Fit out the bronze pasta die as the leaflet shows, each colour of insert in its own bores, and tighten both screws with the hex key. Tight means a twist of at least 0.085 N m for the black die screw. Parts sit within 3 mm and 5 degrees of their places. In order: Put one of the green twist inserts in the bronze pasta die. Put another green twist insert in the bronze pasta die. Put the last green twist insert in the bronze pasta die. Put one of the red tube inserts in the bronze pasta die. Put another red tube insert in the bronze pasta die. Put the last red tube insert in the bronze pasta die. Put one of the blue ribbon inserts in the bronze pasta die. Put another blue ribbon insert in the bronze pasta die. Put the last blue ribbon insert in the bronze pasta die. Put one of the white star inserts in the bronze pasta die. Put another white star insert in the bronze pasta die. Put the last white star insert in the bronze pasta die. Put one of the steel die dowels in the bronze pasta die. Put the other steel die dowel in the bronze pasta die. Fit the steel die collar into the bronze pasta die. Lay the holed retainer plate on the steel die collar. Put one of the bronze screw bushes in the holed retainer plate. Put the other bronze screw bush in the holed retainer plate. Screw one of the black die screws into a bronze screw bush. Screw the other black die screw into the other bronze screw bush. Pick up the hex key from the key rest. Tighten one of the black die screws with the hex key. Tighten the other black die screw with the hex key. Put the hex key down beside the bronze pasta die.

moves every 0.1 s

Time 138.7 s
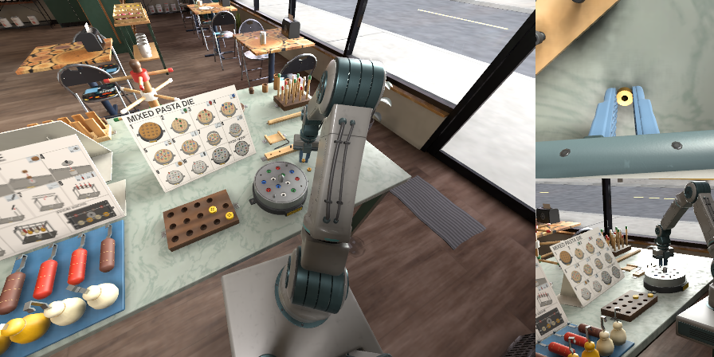C550 R542654403500600500599500488016e537541335

R499479500500503500500
R496464498500506500500
R491455494500509500500
R479460484500511500500
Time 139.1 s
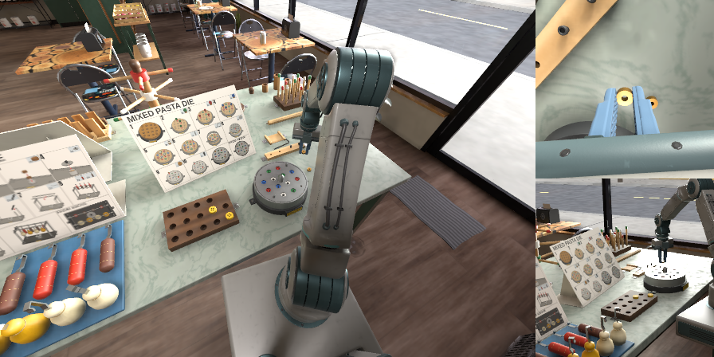C550 R539638401500600501597500477016e535535328

R467472475500512500500
R461483470500512500500
R458490468499511500500
R457493468499511500500
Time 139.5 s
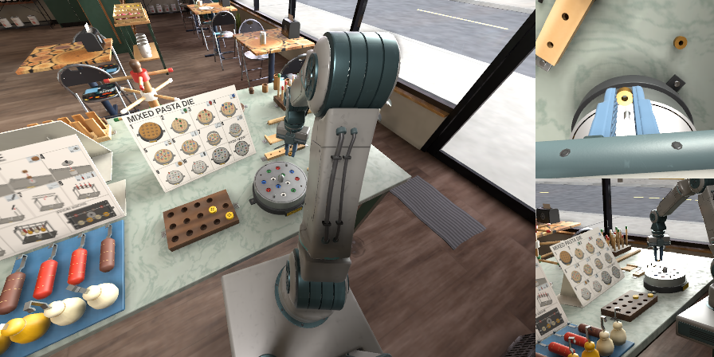C550 R521632388500600500592500460016e527527315

R457493468500511501500
R457492468500511501500
R458493468500510500500
R461494471499510500500
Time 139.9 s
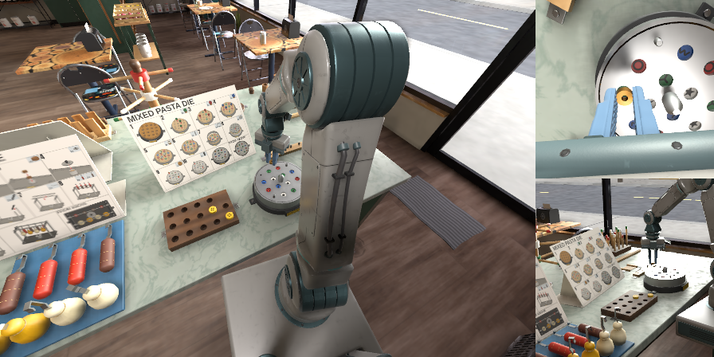C550 R503629374500600501584500446016e521522303

R466495474499509500500
R478503483500505500500
R490510493500502500500
R498508498
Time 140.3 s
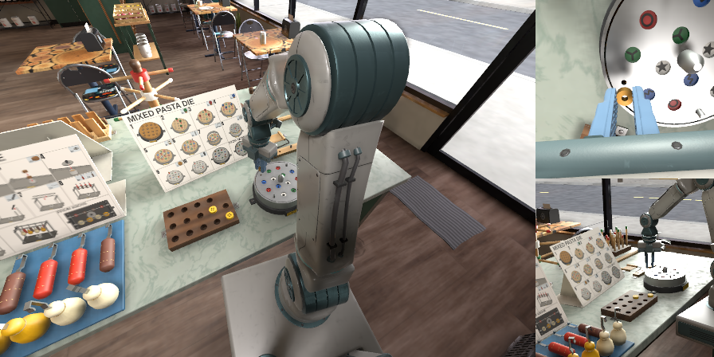C550 R494630368500600500580500440016e519521300

R500503500500500501500
R500500500
hold
hold
R500505500
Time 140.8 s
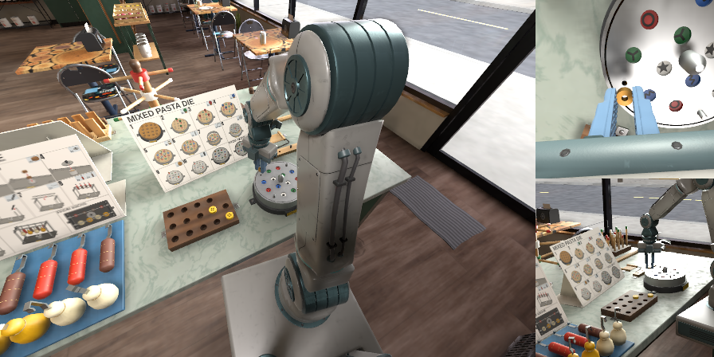C550 R494631368499600501580501440016e519522300

R500511500
R500515501
R501515501
R501511500
